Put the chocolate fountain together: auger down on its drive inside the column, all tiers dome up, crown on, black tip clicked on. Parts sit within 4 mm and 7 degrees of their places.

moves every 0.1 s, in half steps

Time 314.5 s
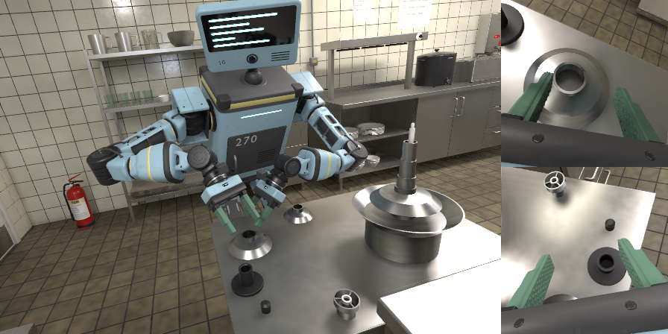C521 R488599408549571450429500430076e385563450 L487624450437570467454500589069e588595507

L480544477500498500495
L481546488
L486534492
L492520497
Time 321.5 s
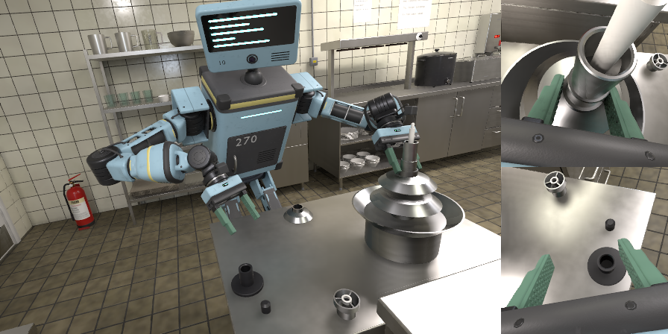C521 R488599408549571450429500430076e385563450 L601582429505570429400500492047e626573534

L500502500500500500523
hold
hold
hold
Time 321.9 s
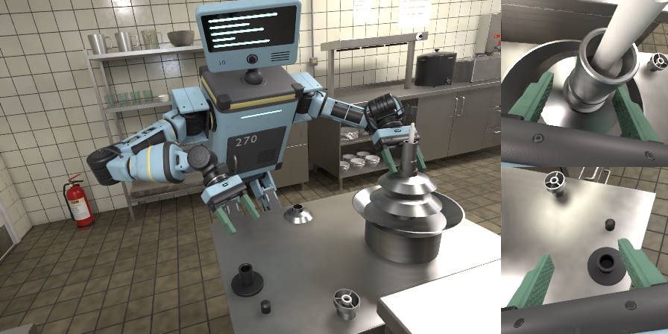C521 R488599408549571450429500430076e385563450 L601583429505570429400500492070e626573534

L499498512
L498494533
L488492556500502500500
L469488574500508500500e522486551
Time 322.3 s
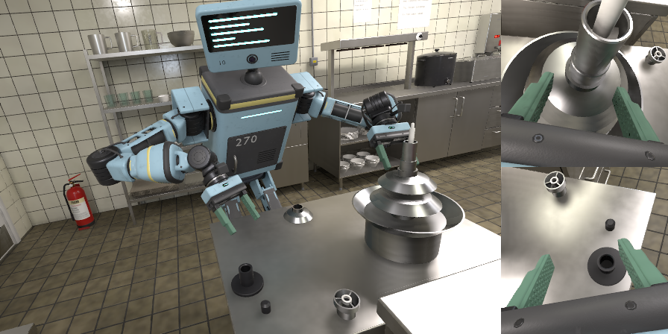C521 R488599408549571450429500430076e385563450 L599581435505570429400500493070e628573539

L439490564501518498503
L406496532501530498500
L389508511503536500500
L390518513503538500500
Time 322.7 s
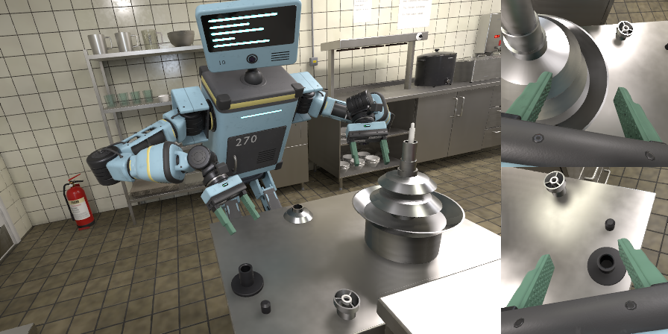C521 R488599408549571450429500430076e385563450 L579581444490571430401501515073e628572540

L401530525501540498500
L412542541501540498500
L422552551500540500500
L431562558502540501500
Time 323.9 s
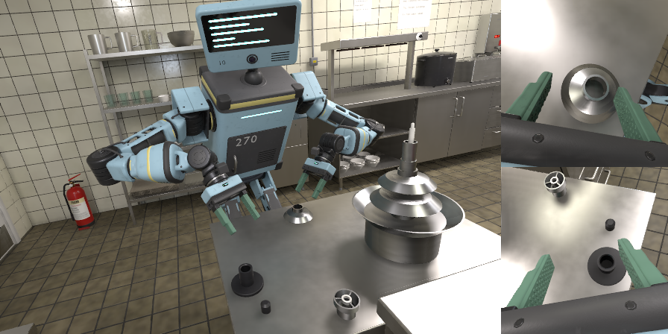C521 R488599408549571450429500430076e385563450 L537620483443573462445501584073e625587556

L479530532502516501500
L490514513
hold
hold
hold
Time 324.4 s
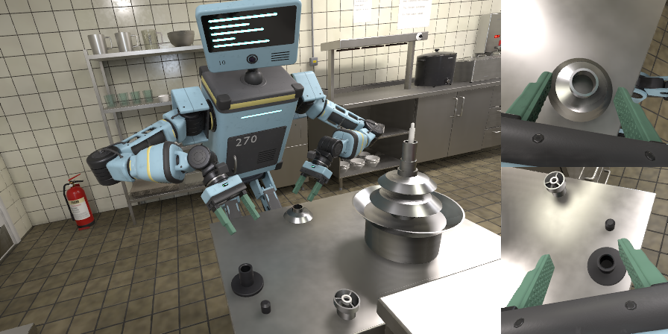C521 R488599408549571450429500430076e385563450 L535623485441573465449500586073e624588557

L495512496500500500497
L488524493500500500490e492510491
L479536492
L478540489502500501495
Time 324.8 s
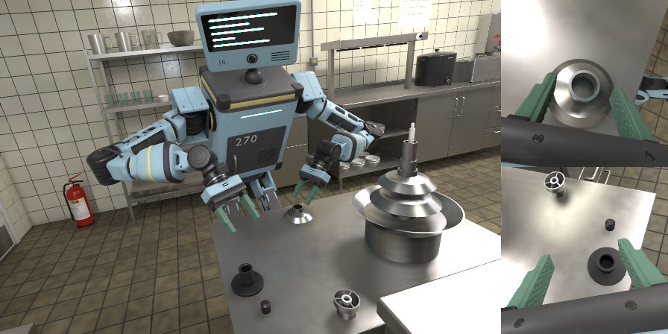C521 R488599408549571450429500430076e385563450 L533628484441573465449500586063e622591555

L479538492
L486528492
L492516497
hold
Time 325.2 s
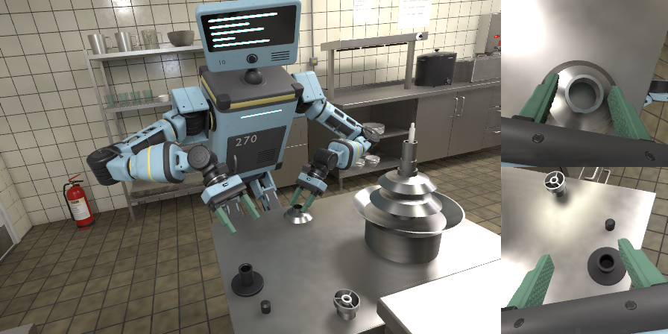C521 R488599408549571450429500430076e385563450 L529634483440572466450499586058e619595554

L500502500
L500500500500500500460
L500500500500500500460
L500500500500500500460
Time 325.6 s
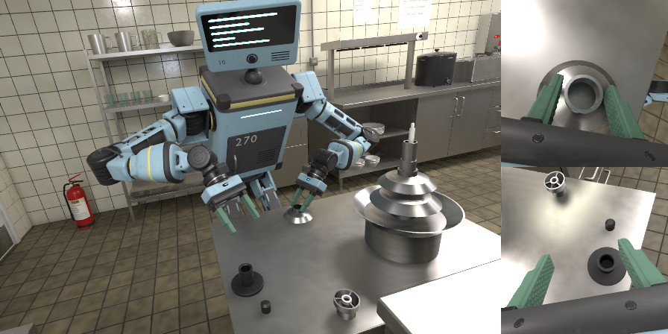C521 R488599408549571450429500430076e385563450 L529634483440572466450499586042e619595554

L501500498500500500460
L501500498500500500490
L500500500500500500490
L500500500500500500490
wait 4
L500480500500496500500
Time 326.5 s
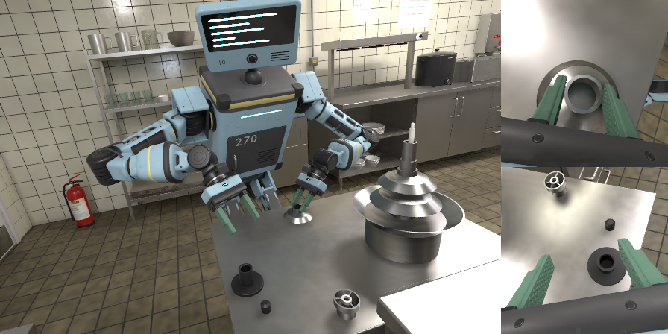C521 R488599408549571450429500430076e385563450 L529634483440572466450499586041e619595554

L502456497500490500500
L509428484500484500500
L518412469500480500500
L528410453499478502500e512472461
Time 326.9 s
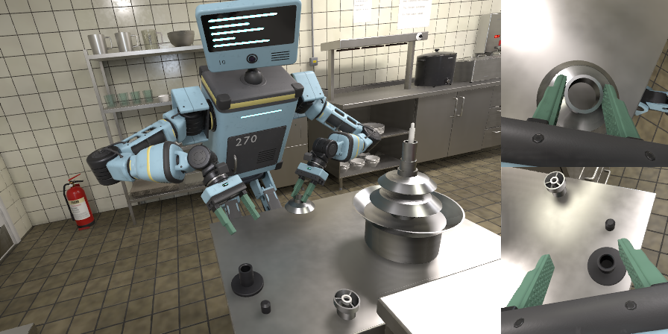C521 R488599408549571450429500430076e385563450 L531621479444573460441499580041e620593551

L536416442499478502500
L541418436500478500500
L542416434500478500500
L541418436500478500500
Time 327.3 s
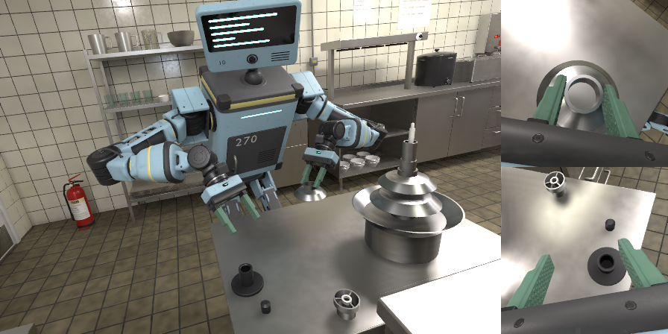C521 R488599408549571450429500430076e385563450 L540603466452572451428499570041e622586541

L541418436500478500500
L541418436499476502500
L541418436499476502500
L541418436500478500500
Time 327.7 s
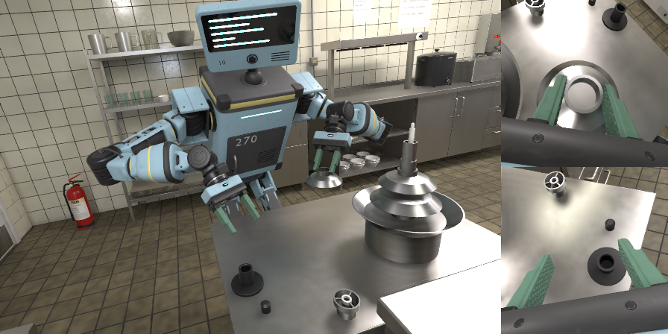C521 R488599408549571450429500430076e385563450 L548587454459572444419499558041e622578531

L541418436500478500500e496448452
L543418437500478500500
L543418437500478500500
L543418437500476500500
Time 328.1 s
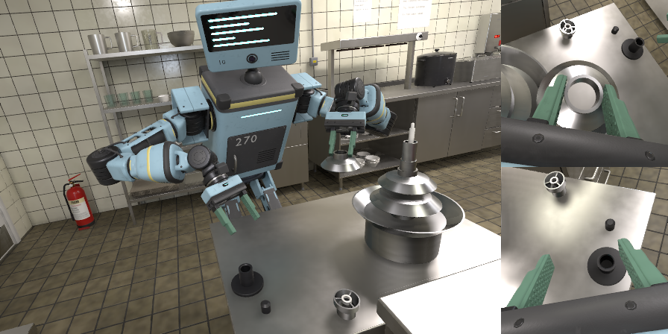C521 R488599408549571450429500430076e385563450 L557570440469573439410499544041e621567520

L541418436497476500500
L540420437497478500500
L544420438500478500500
L549420442500476500500
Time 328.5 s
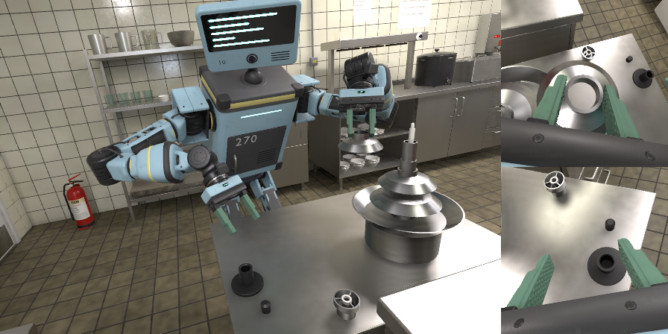C521 R488599408549571450429500430076e385563450 L568550424481573434404499526041e617555511

L557422451500474500500
L575436474500472500500
L592452501498470499500
L601476529498472499500
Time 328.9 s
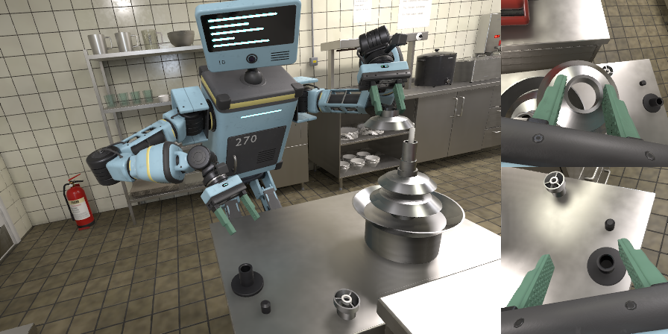C521 R488599408549571450429500430076e385563450 L581538418493573432400499509041e616545509

L596496545500476500500
L576526542500482500500
L551550528500488500500
L526568515
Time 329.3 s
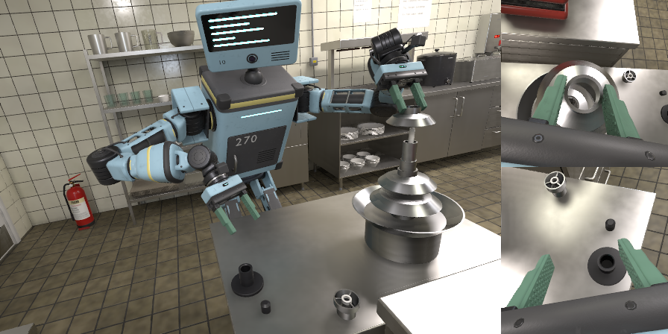C521 R488599408549571450429500430076e385563450 L600541427505572431400499492041e624549519

L509572504
L500566500
L498552499
L497530500
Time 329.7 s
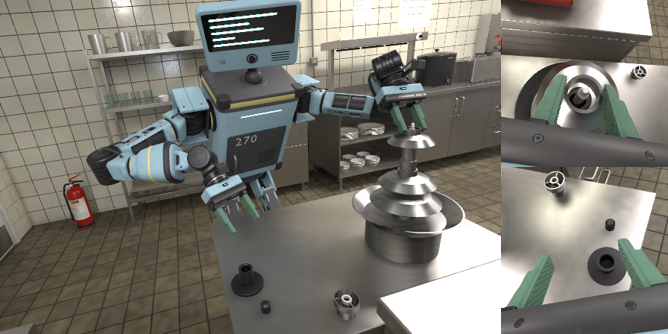C521 R488599408549571450429500430076e385563450 L601555427505572431400499492041e626557524

L500510500
hold
hold
L502508501
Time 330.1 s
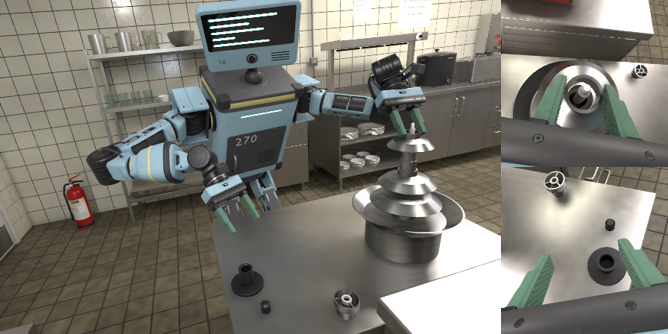C521 R488599408549571450429500430076e385563450 L601556427505573431400499492041e626557525

L502518501
L502526501
L500530500
L500536500
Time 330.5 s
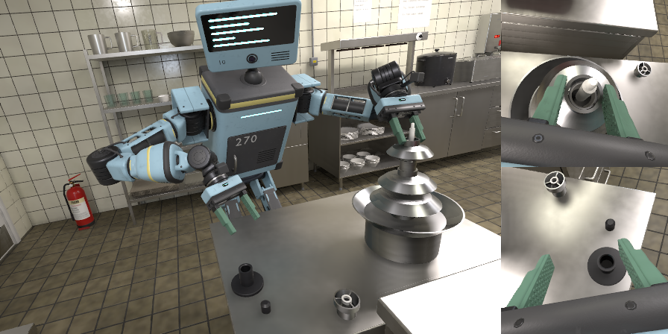C521 R488599408549571450429500430076e385563450 L601561428505572431400499492041e626560526

L501542498
L501540498
L500536500
L500520500
